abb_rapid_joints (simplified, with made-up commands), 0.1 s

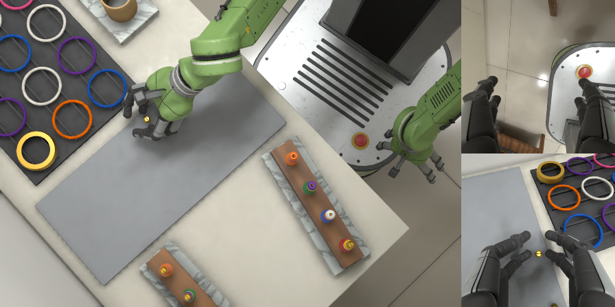R joints -5 -31 38 107 131 95 -89, 483 -252 814, 57 -30 -77, -47 -88 0, 22, tips 18 -19 146, 18 19 147, -18 20 147, -18 -19 147. L joints -8 -26 6 58 150 49 -81, 139 239 393, -2 20 -98, 0 -98 -20, 126, tips 18 74 147, 18 -74 147, -18 -74 147, -18 74 147. Torso joints 636. Base. Camera 589 38 2146, -11 -9 -99, -59 81 0
T_ROB_R: MoveAbsJ [-4.5,-31.4,38.2,107.3,130.7,95.3,-88.9], v10, fine, tool0;
T_ROB_R: g_MoveTo 22.3;
T_ROB_R: Set_thumb [18.4,-19.0,146.3];
T_ROB_R: Set_index [18.4,19.3,146.7];
T_ROB_R: Set_middle [-18.4,19.7,146.7];
T_ROB_R: Set_ring [-18.4,-19.4,146.7];
T_ROB_L: MoveAbsJ [-8.5,-26.1,6.3,58.2,149.8,49.5,-81.2], v10, fine, tool0;
T_ROB_L: g_MoveTo 126.1;
T_ROB_L: Set_thumb [18.4,74.0,146.6];
T_ROB_L: Set_index [18.4,-74.1,146.5];
T_ROB_L: Set_middle [-18.4,-74.1,146.5];
T_ROB_L: Set_ring [-18.4,74.1,146.5];
Set_torso [635.7];
Set_base [0.0,0.0,0.0];

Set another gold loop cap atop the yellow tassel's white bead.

T_ROB_R: MoveAbsJ [-4.5,-31.4,38.2,107.2,130.8,95.3,-88.9], v20, fine, tool0;
T_ROB_R: g_MoveTo 18.0;
T_ROB_R: Set_thumb [18.4,-16.0,146.3];
T_ROB_R: Set_index [18.4,15.8,146.7];
T_ROB_R: Set_middle [-18.4,15.3,146.7];
T_ROB_R: Set_ring [-18.4,-15.6,146.7];
Set_base [-0.1,0.3,0.0];
